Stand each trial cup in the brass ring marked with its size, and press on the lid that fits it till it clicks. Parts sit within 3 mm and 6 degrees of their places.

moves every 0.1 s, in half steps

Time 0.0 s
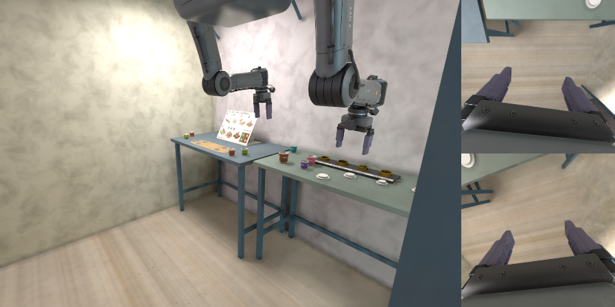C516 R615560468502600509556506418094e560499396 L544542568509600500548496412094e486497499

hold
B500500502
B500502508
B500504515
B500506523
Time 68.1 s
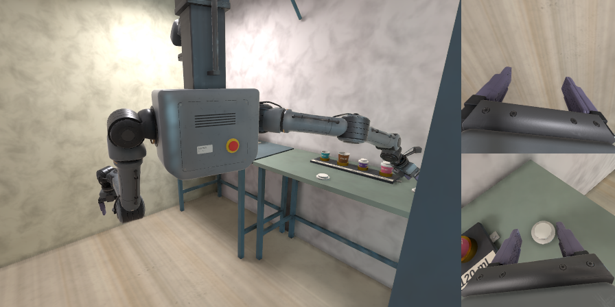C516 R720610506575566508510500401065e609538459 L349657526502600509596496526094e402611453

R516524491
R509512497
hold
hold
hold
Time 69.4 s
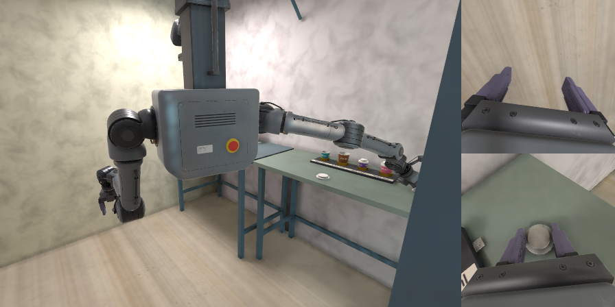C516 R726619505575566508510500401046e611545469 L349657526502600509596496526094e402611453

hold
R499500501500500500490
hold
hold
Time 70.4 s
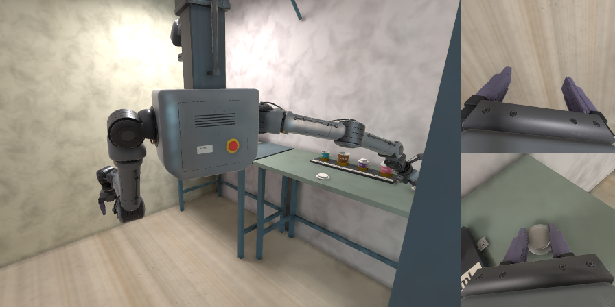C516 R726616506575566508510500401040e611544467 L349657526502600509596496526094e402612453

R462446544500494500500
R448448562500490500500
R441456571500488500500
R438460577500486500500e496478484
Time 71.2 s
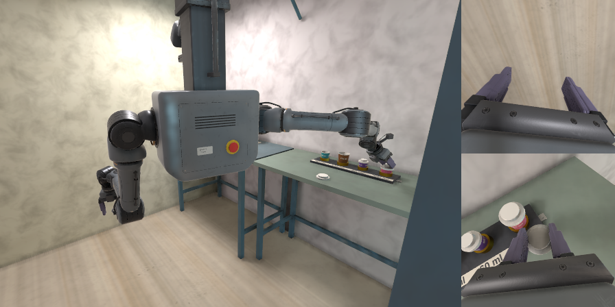C516 R701598536572565522529500404040e610532460 L349657526502600509596496526094e402612453

R437476585500480500500e505492514
R437480585500480500500e505492520
R436482587500480500500e509496524
R437486588500480500500e505496531
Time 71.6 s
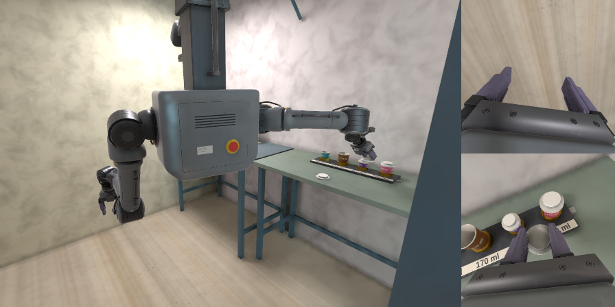C516 R687593555568565533543500410040e611531464 L349657526502600509596496526094e402612453

R439488590500480500500e510498537
R439488590500480500500e510500540
R440490588500480500500e507500543
R443494591501482501500e509502551
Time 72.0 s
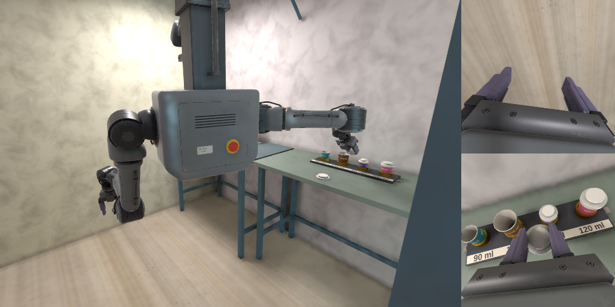C516 R673590575563565543557500418040e613530473 L349657526502600509596496526094e402612453

R444498593501482501500e506502557
R446502594500484500500e505506564
R447504596500484500500
R451510597500486500500
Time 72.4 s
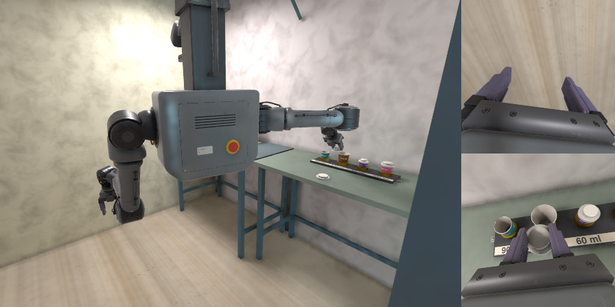C516 R661591596556566550567500425040e614531487 L348657526502600509596496526094e402612453

R458516593500486500500
R467518585500490500500
R476520571500492500500e491510563
R485518549
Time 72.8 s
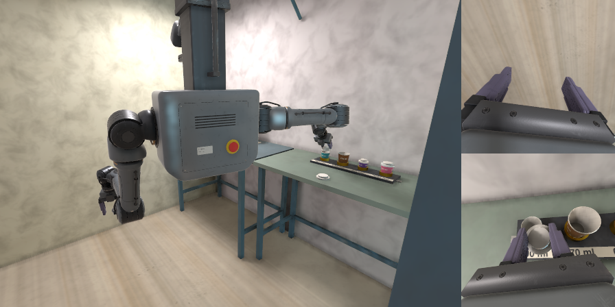C516 R654595615552566554572500431040e612532503 L349657526502600509596496526094e402612453

R493512528
R498506513
hold
hold
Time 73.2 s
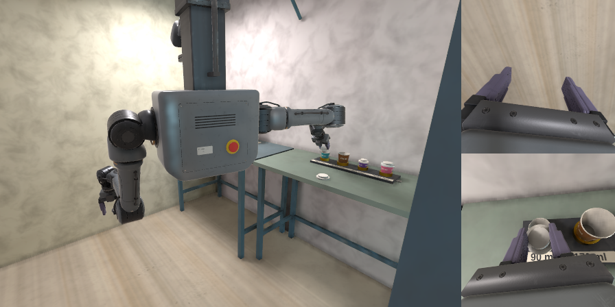C516 R653596619552566555573500431040e611532507 L349657526502600509596496526094e402612453

R508502506
R515504516
R522508523
R525510526
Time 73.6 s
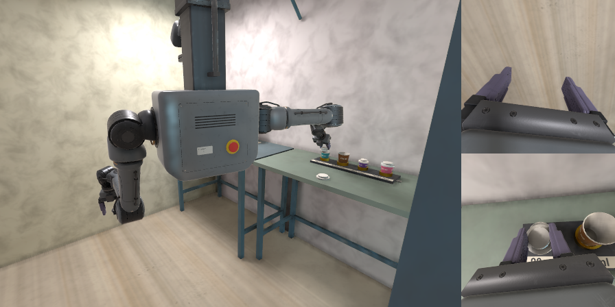C516 R656597622552566555573500431040e610532511 L349657526502600509596496526094e402612453

R518514519
R510520507
R504520502
R500520500
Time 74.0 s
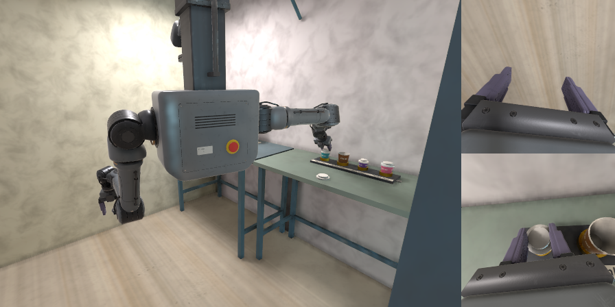C516 R659601624552566555573500431040e608533515 L349657526502600509596496526094e402612453

R499520499
R497522497
R496530496
R495538491497498500500
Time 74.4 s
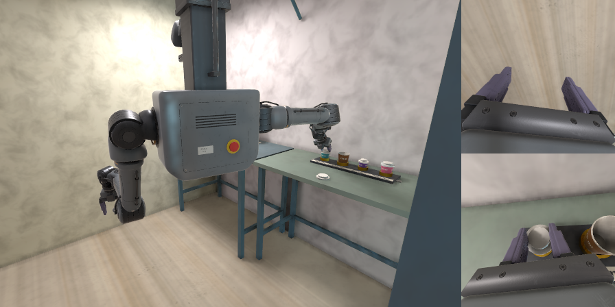C516 R659603625553564556572501431040e608532515 L349658526502600509596495526094e402612453

hold
R493538490
hold
hold
R496528493
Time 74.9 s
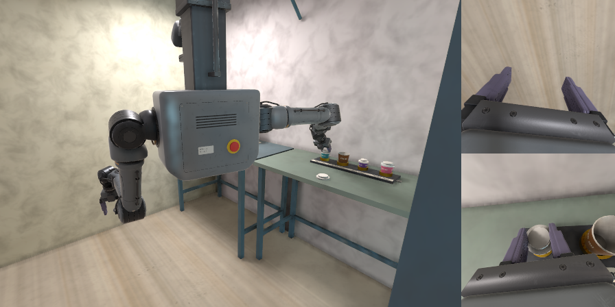C516 R659603625553563557573500431040e609533515 L350658527502600509596495526094e402612453

R497518494
R499508496
R499500496494500503519
R500498497497500503500
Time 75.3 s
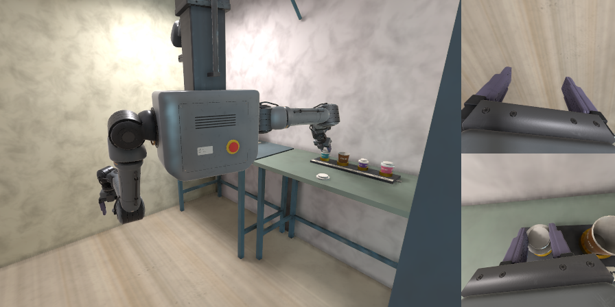C516 R659603624552565555573500432040e608533516 L349657526502600509596496526094e402612453

hold
hold
hold
hold
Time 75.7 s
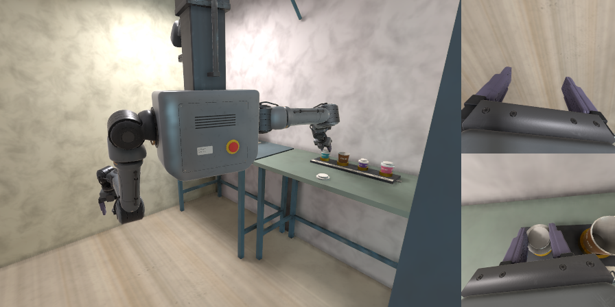C516 R659603624551566555573500432040e608533516 L349657526502600509596496526094e402612453

hold
hold
hold
hold
R493494490
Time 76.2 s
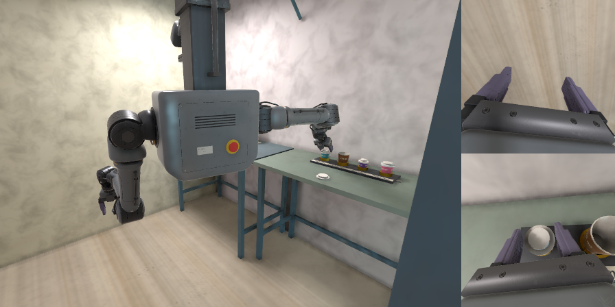C516 R659602624551566555573500432059e608532516 L349657526502600509596496526094e402612453

R485488475
R475488452499502501500e520504443
R464492429499504501518e523502424
R456500415497506503500e518498420
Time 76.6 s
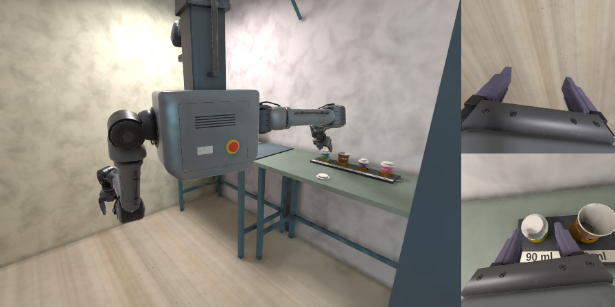C516 R654600615552566554572500431059e612532504 L349657526502600509596495526094e402612453

R455506405496508504500e513496420
R455508405496510504500e510496425
R457510404496510504500e506498427
R457514404496510504500
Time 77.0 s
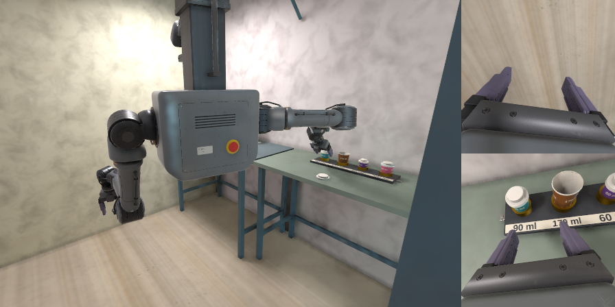C516 R644601594554569549567500426077e614532487 L349657526502600509596495526094e402612453

R457516404496510504500
R457518404496510504500e497498435
R460520404497510506500e493500433
R460522404497510506500e490496436 Le500500500
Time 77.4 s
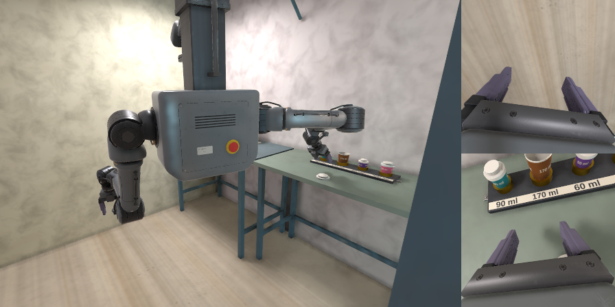C516 R634605573555572543562501421077e613531472 L349657526502600509596496526094e402613453

R461524405496508504500e485492437
R466524417496506504500e488492443
R473526432497506503500e489484461
R483522456e494472481
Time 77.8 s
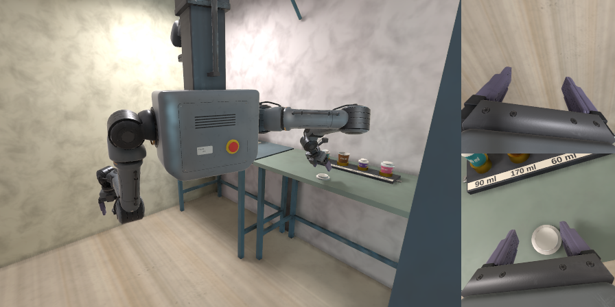C516 R626610555555574539557500418077e610529460 L349657526502600509596495526094e402612453

R495518477e496476493
R500510492e499488499
R500504497
hold
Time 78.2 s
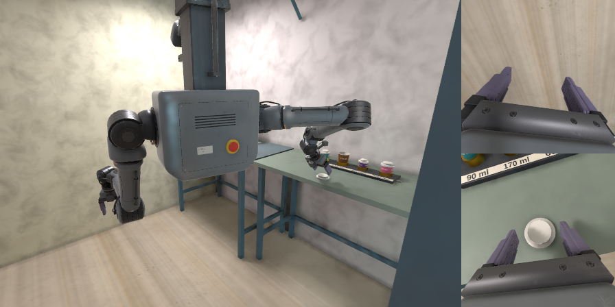C516 R626612552555574538557500418077e610526459 L349657526502600509596496526094e402612453

hold
R506510503e504494510
R512518508e505486520
R515524510e507484529
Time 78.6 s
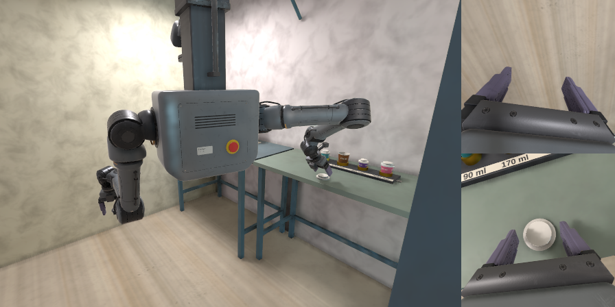C516 R627615553555574538557500418077e610524461 L349657526502600509596496526094e402612453

R514526512500500500481
R511522509
R507514504
hold
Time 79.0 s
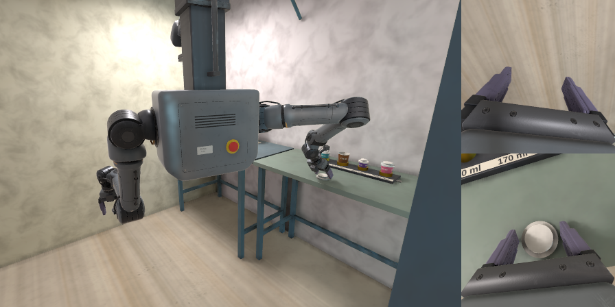C516 R629619554555574538557500418073e611524466 L349657526502600509596496526094e402612453

hold
hold
R500500500500500500491
hold
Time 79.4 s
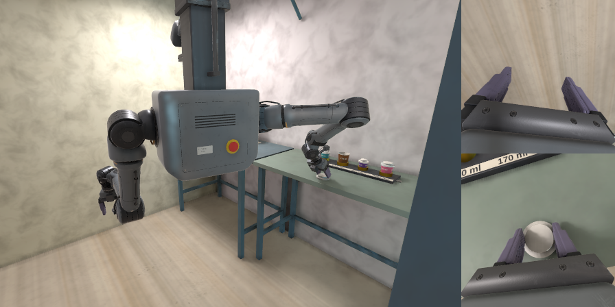C516 R629619554555574538557500418052e611524466 L349657526502600509596496526094e402612453

hold
hold
R503488503500500500496
R507474507
R523460525
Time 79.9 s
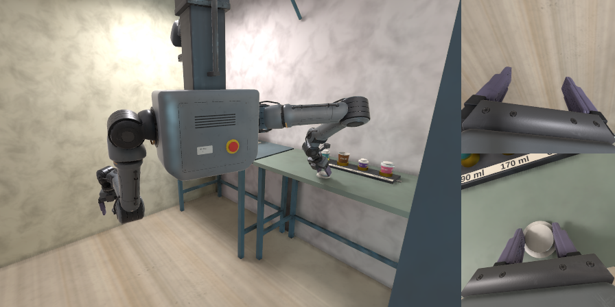C516 R631615556555574538557500418052e611523465 L349657526502600509596496526094e402612453

R541450541500498500500e502496511
R555446556e505500523
R563448562500498500500e507500534
R564454566e507500543
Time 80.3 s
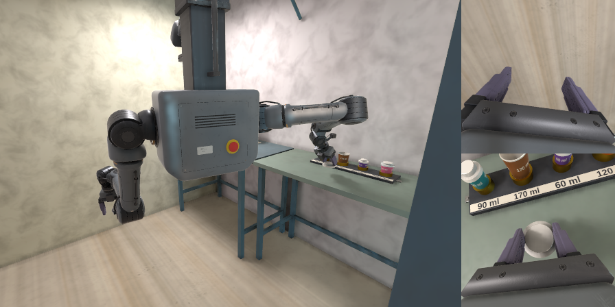C516 R643604568554574539558500419052e612522470 L349657526502600509596496526094e402612453

R564458566500496500500e507500546
R565460567e507504551
R568464568501498499500e505506555
R570468569501496499500e503508560
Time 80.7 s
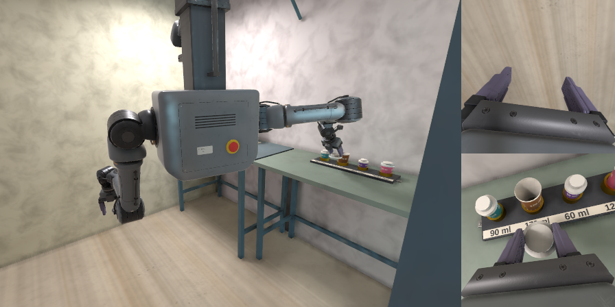C516 R658596583553574540560500420052e613523481 L349657526502600509596496526094e402612453

R568472568
R561482560
R553492551
R538498535
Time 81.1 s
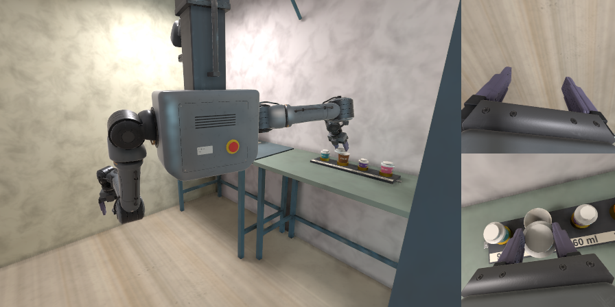C516 R671592595553574541561500421052e613524496 L349657526502600509596496526094e402612453

R523502519
R510502507
hold
R500500500500498500500
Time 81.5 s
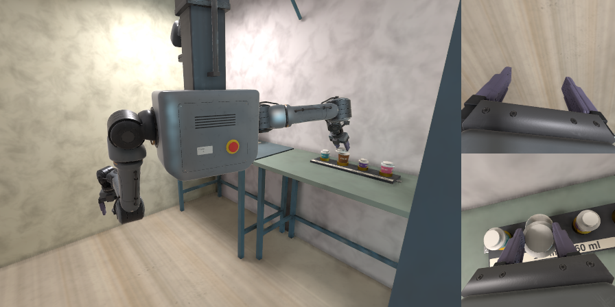C516 R673593597553574541561500421052e612525499 L349657526502600509596496526094e402612453

hold
hold
R507502504
R517504512
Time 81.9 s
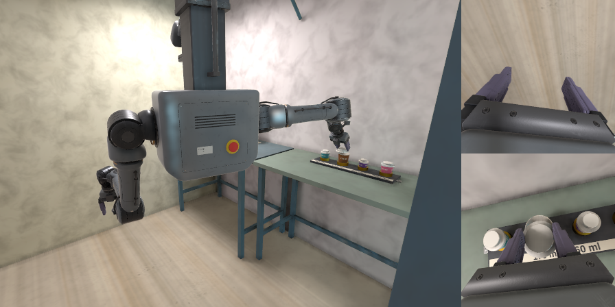C516 R674593598553574541562500421052e612525500 L349657526502600509596496526094e402612453

R522508518
R525512521
R519516515
R510518507
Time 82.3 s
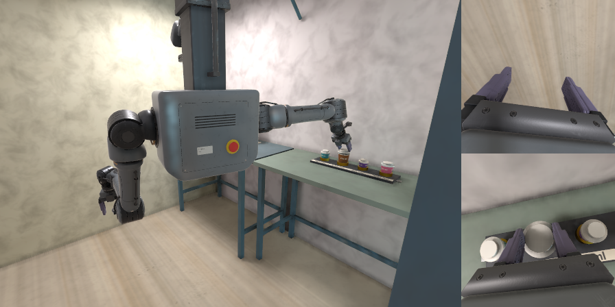C516 R678596601553574541562500421052e611526506 L349657526502600509596496526094e402612453

R504520502
R501518499
R499520499
R496522498
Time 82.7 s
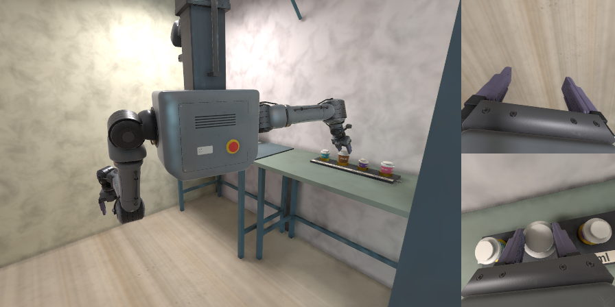C516 R679599601553574542561500421052e611527507 L349657526502600509596495526094e402612453

R494530497
R493538496
R492540494
hold
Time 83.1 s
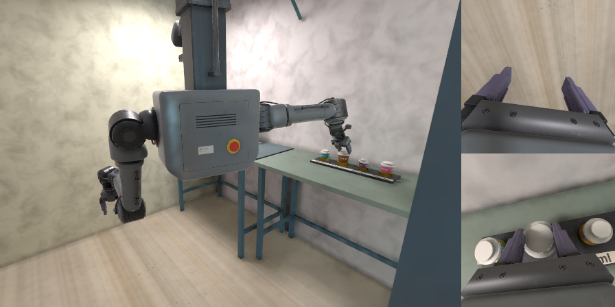C516 R679599601554573542561501421052e611527506 L350658527502600509596495526094e402612453

hold
hold
R496528496
R496518496e500512511
R497508497
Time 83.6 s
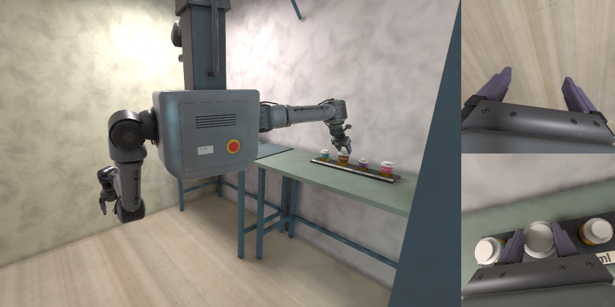C516 R679599602554573542561500421052e611527506 L349658526502600509596495526094e402612453

R499500499497500503519
hold
R501498501
hold
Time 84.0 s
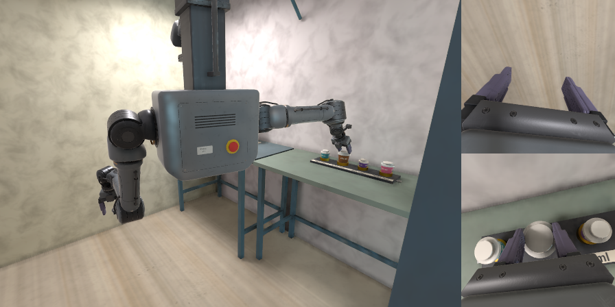C516 R679599601553574541561500421059e611528507 L349657526502600509596496526094e402612453

R500500500
hold
hold
hold
hold
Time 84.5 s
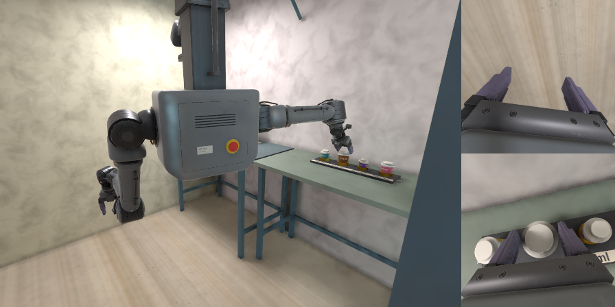C516 R679599601553574541561500421071e611528507 L349657526502600509596496526094e402612453

R493488496
R482476487
R466462472
R451448459500500500523
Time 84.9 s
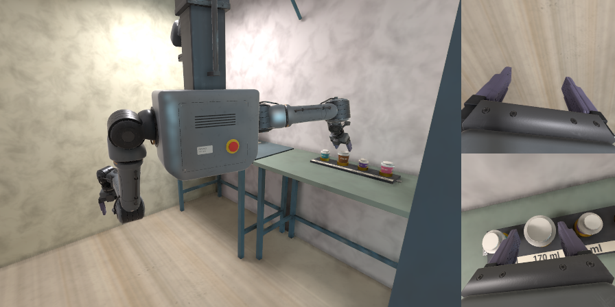C516 R673592597553574541561500421071e612526501 L349657526502600509596496526094e402612453

R440440450
R435440448e505484429
R438446454e501488439
R446456460e499490452
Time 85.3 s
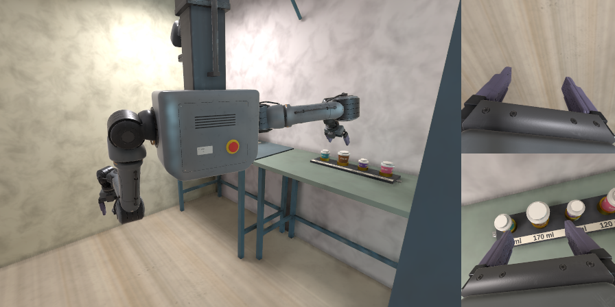C516 R659580587553574541561500421094e613522486 L349657526502600509596496526094e402612453

R461470470e498494466
R477482481
R489492491
hold
